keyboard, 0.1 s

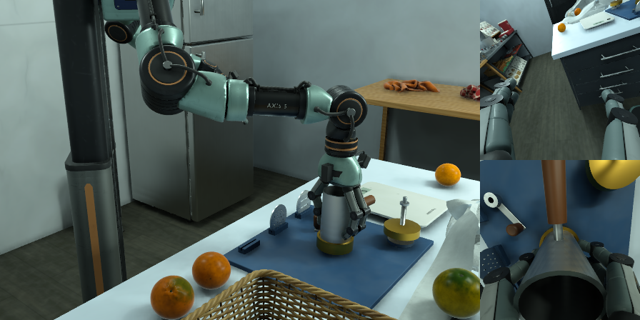R 183 447 906, -1 100 0, 66 1 -75, 52, tips 0 -36 145, 12 34 146, -12 33 146. L 57 396 1669, 76 44 -48, -64 36 -68, 126, tips 0 75 145, 12 -74 147, -12 -74 147. Base. Camera 510, 0 33 95, 100 1 0

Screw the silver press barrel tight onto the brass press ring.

R> a1 q11 x15
